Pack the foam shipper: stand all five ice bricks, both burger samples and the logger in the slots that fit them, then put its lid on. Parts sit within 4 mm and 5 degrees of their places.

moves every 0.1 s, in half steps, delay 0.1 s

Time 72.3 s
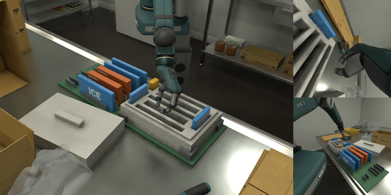C536 R510644434461589477554501416024t515527624i521566625m505566625e509556548

hold
hold
hold
B499500497
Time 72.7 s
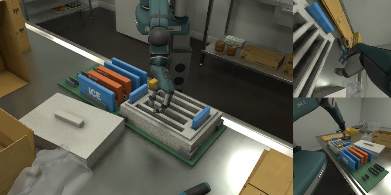C536 R507644434461589477552501415024t515527624i521566625m505566625e509556548

R500500500 B494500489
B486500477
R500500500 B478501468
R501498502 B471501462
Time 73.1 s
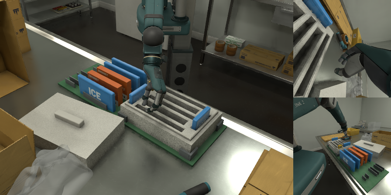C536 R497644436460589480545501411024t515527624i521566625m505566625e508556550

B466501455
R500500500 B460501447
R498500501 B456501438
B453502431
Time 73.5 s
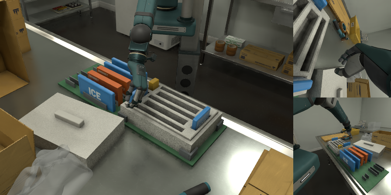C536 R481644443457589488529501404024t515527624i521566625m505566625e511556553

R500500500500500500500 B452502426
R498500501 B451502424
R500500500 B452502425
B454502426
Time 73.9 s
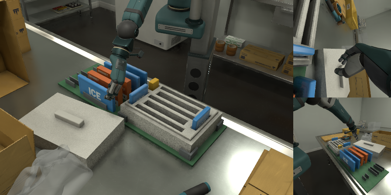C536 R461644456455589498507501400024t515527624i521566625m505566625e516556556

B457501430
B461501437
B466501443
B472500452
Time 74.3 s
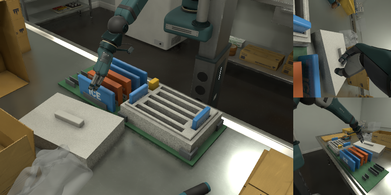C536 R448644470456589506488501401024t515527624i521566625m505566625e520556558

R500500500 B479500464
B487500476
B494499487
R500500500 B495499494
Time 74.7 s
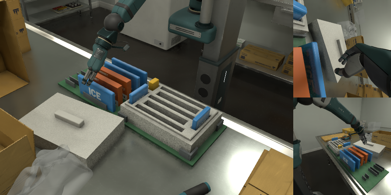C536 R444644475456589509481501402024t515527624i521566625m505566625e521556559

B487500493
B476500490
B465500488
B456500486
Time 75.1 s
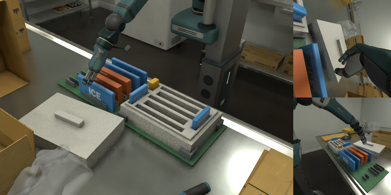C536 R447644473457589510479501402024t515527624i521566625m505566625e527556554

B447500482
B440501479
B435501477
R501498502 B431501476
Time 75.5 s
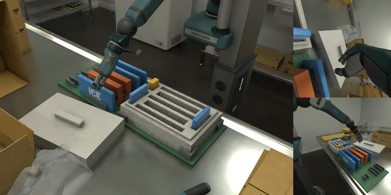C536 R458644466457589513473501404024t515527624i521566625m505566625e542556542

B429501476
B428501474
B430501475
B433501476
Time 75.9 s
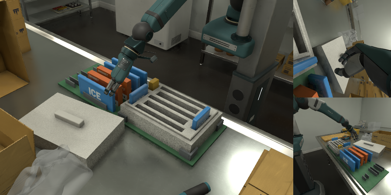C536 R471644456458589516467501406024t515527624i521566625m505566625e560556526

B438501478
B444501480
B451501483
R500500500 B460501487
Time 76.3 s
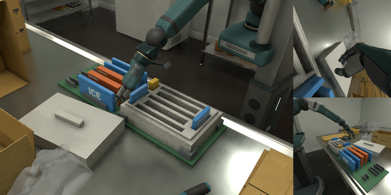C536 R481644447459589518461501408024t515527624i521566625m505566625e574556513

B471500491
B482500495
hold
hold
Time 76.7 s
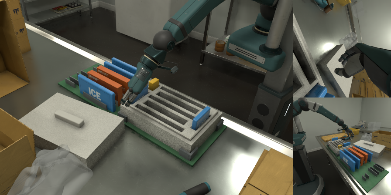C536 R484644444459589519460501408024t515527624i521566625m505566625e579556507

hold
R500500500
hold
hold
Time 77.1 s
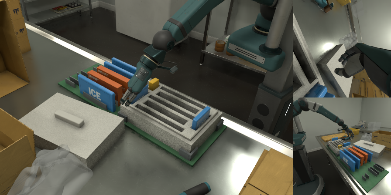C536 R484644444459589519460501408024t515527624i521566625m505566625e579556508

hold
R477500520500504500500t500498500i500502500m500502500
R455500542500510500500
R437500560500512500500
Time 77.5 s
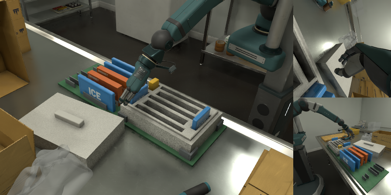C536 R480644448460589520457501410027t515526624i521568625m504568625e577558509

R430500569500514500500
R429500573500514500500
R430500575500514500500
R431500579501514502500
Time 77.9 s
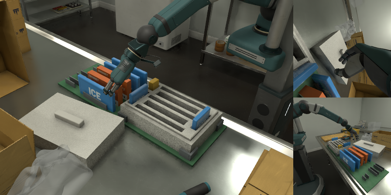C536 R466644462463590524448501414028t515525624i521568625m504568625e570564514

R433500580499514503500
R436502583499514503500
R442506582500514500500
R451516570500512500500
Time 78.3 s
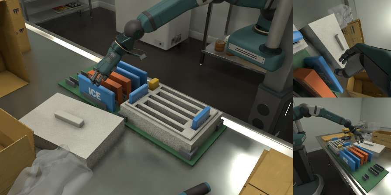C536 R453645478465589528440501420028t515525624i521568625m504568625e565571521

R463524554500508500500
R479518532
R492506513500502500500
hold
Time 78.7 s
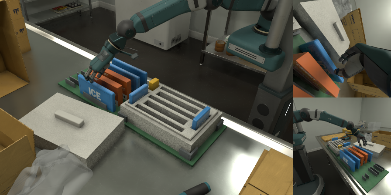C536 R448648486466590529436501423028t515525624i521568625m504568625e562577523

hold
R500514500
R500530500
R502538499
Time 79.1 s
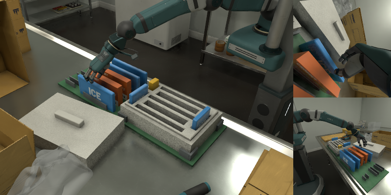C536 R448651486466590529436501423028t515525624i521568625m504568625e561579523

R501536502
R501532502
R500522500
R502514499
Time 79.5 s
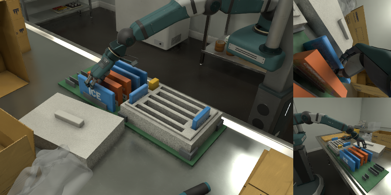C536 R448658486466590529436501423028t515525624i521568625m504568625e561583523

hold
hold
hold
Rt500505500i500495500m500496500
hold
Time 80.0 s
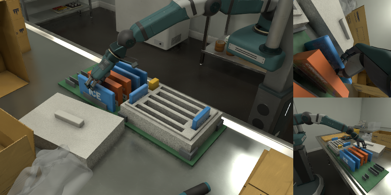C536 R448658486466590529436501423026t515527624i521567625m504568625e561583523

R500500500t500505500i500495500m500496500
Rt500504500i500494500m500495500
Rt500504500i500494500
Rt500501500i500499500m500495500
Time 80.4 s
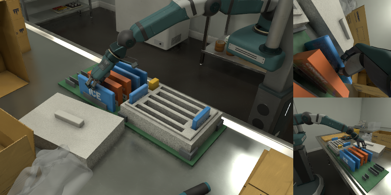C536 R448658486466590529436501423016t515531624i521562626m505562625e561583523

Ri500497499m499500500
Rt501510497i500492497m500498499
Rt502518494i499487496m500496498
Rt503523492i499485495m500493497
R500496500t502522492i499485494
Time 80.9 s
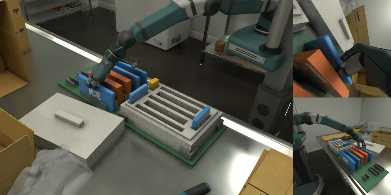C536 R448658486466590529436501423013t515533624i521560626m504561625e561583523

R500480500i499484494
R500456500
R501426502
R503404501
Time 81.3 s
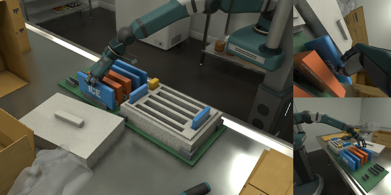C536 R448649486466589529436501423013t515533624i520560626m504561625e562579523

R501390502
R506392500
R529408505499500503500
R559428508498498507500
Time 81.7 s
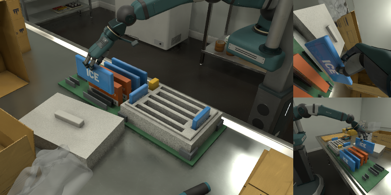C536 R449631486465589529436500423013t515533624i520560626m504561625e565565525

R586454514499496509500
R604476517499496509500
R609492520496498508500
R610494521496498508500
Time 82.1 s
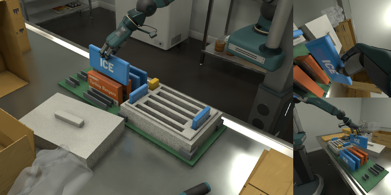C536 R471624489458587525439493421013t515533624i520560626m504561625e580540528

R610494523497496509500
R609494524499496509500
R607494525498496507500
R607494525496496508500
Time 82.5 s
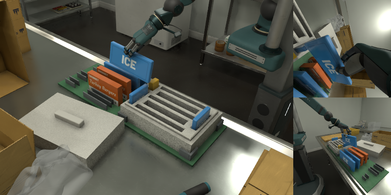C536 R491623494452585523441488420013t515533624i520560626m504561625e595526533

R607494525497496509500
R603494526496496508500
R592494525498498507500
R574496522497498505500
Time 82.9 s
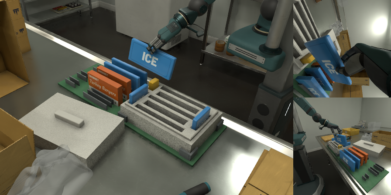C536 R514622499445581519445481419013t515533624i520560626m504561625e609517538

R544498513t501521492m501493497
hold
R500500500500500500500
hold
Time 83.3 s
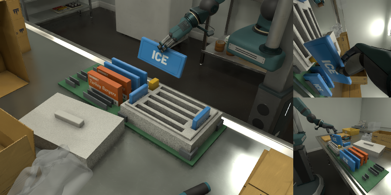C536 R517622500444581518445481419012t514533624i520560626m504561625e613516539

R500498500
hold
hold
hold
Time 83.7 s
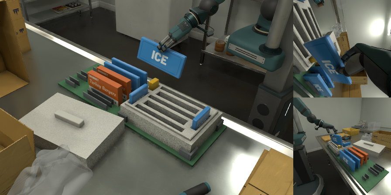C536 R517622500444581518445481419012t514533624i520560626m504561625e612516539

R502498499
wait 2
R500498500
hold
B496500499
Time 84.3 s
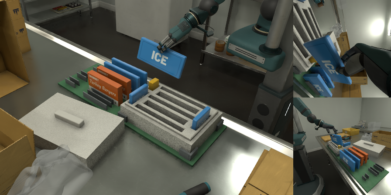C536 R517622500444581518445480419012t514533624i520560626m504561625e612516539

B486500496
B471500492
B457500488
B446501486
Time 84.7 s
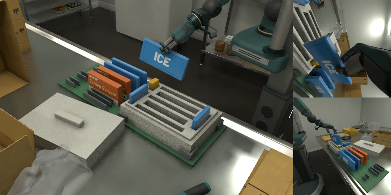C536 R523622494445581519444480420013t514533624i520560626m504561625e619516531

B440501484
B438501484
B440501485
B447501487
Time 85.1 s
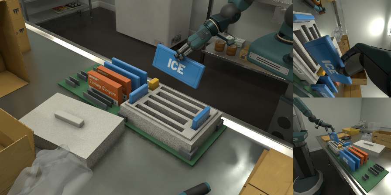C536 R536622480446581522440481422013t514533624i520560626m504561625e633516513

B458501490
B472500494
hold
hold
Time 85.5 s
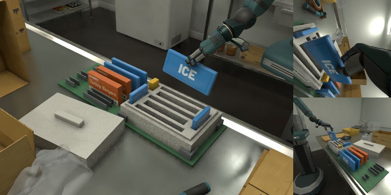C536 R543622472446581523438481424013t514533624i520560626m504561625e641516503

hold
hold
hold
hold
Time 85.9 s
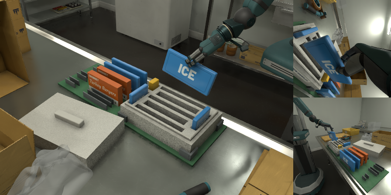C536 R542622472446581523439481424013t514533624i520560626m504561625e640516504

hold
R499528504499500504500
R500556506501500508500
R497566505
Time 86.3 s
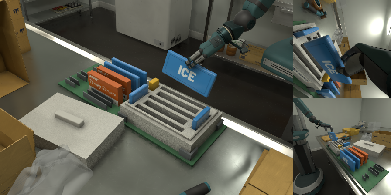C536 R542628473444580523439479424013t514533624i520560626m504561625e636518502

R499552503
R503534501
R504522501
R500514500
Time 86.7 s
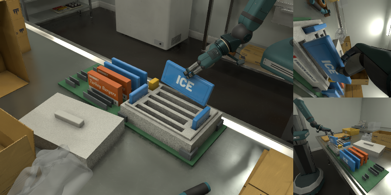C536 R542636473443579523439478423013t514533624i520560626m504561625e628522500

R501510502
R505504503
R507502502
R506504498
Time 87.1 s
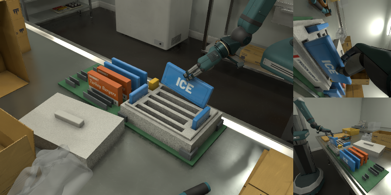C536 R542638473443579523439478424012t514533624i520560626m504561625e627523499

R505506496
R505504496
hold
hold
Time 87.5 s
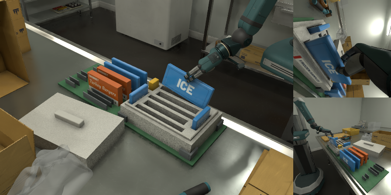C536 R543639473443579522440478423012t514533624i520560626m504561625e627523499

hold
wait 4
R496508495504498492500
R491520490507498483500
R484530488508498479500
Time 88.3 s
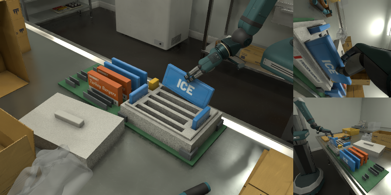C536 R542641472446581523439482423012t514533624i520560626m504561625e625524498

R480532492508500479500
R483538493508500479500
R486536494507500481500
R491532497503500489500
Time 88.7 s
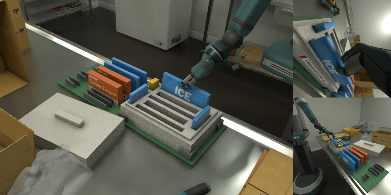C536 R539649471459587528438496422012t514533624i520560626m504561625e620528496

R496522499
R502512499500500500500
R502502499
hold
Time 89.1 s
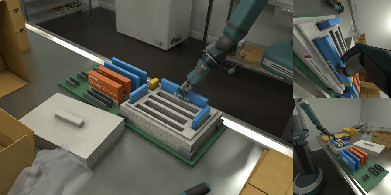C536 R538653471462588529437498422012t514533624i520560626m504561625e617531495

hold
R501498502t501511497i501492497m500496498
Rt500501500i500499500m500499500
Rt500498500i500502500m500502500
R502498499t500496500i499504500m500504500
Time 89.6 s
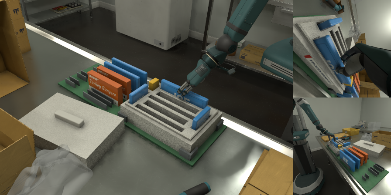C536 R538653471462588529437498422015t514531624i520561626m504561626e617531496

Rt500495499i500507499m500506499
Rt500496500m500504500
Ri501503500
Rt501500500
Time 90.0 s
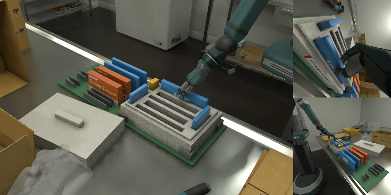C536 R538653471462588529437498422025t514527624i520567625m504567625e617531495

R500490500
R500472500i500499500
R488456495
R466450486
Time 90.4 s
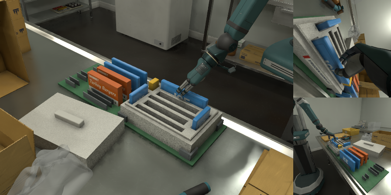C536 R538650470462588529437498422025t515527624i521567626m504567625e620528496

R438460476499500498500
R416480468
R406498463499500498500
R403502460499500498500
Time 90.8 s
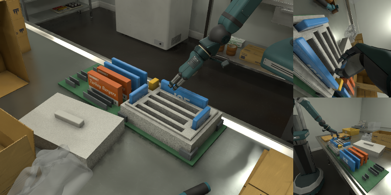C536 R524643465463588529437499422025t515527624i521567625m504567625e615533495

R404502457
R404502457
R404504457500500500500
R404502457
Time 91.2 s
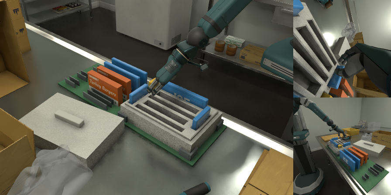C536 R504644457464589529437500422025t515527624i521567625m504567625e605546490

R411502459500500500500
R421502464
R446502475
R475500487
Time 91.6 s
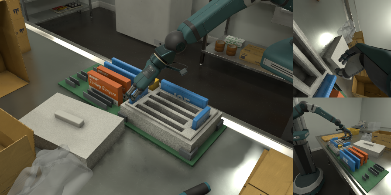C536 R487644449465589529438501422025t515527624i521567625m504567625e596561487

R494498496499500503500
hold
hold
B503500500
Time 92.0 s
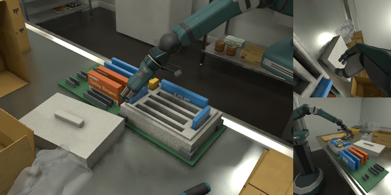C536 R485644448465589528438500422025t515527624i521567625m504567625e596562487

B513500499
B528500498
B542500499
B553500499
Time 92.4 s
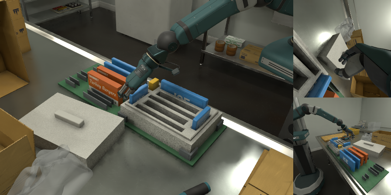C536 R481644456465589529437500422025t515527624i521567625m504567625e590562496

B560500498
B564500498
B563500497
B558500496
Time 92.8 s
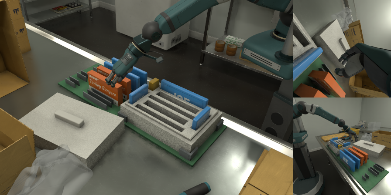C536 R467644478465589529436500423025t515527624i521567625m504567625e576562517

R502500499 B548500496
B536500498
B522500499
hold
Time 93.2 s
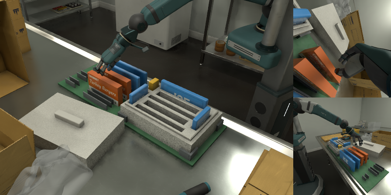C536 R456644495465589529436500423025t515527624i521567625m504567625e568562531

hold
hold
hold
hold
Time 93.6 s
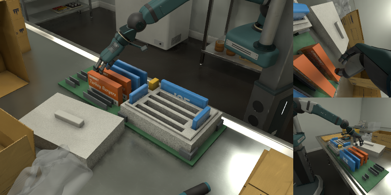C536 R456644495465589529436500423025t515527624i521567625m504567625e567562531

hold
hold
hold
R500516500t500496501i500504500m500504500
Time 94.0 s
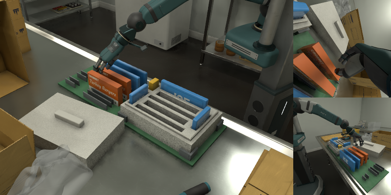C536 R456644496465589529436500423025t515527624i521567625m504567625e567562532

R499532498t500493501i500506500m500506500
R499540496t500494500i500506500m500506500
R499536498
R500534500
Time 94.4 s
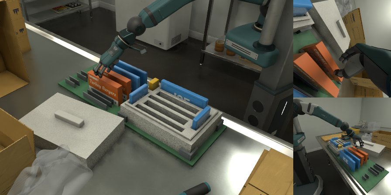C536 R456651496465589529436500423037t515521624i521573626m504573625e566566531

R500534500
R500532500
R500522500
R502512499
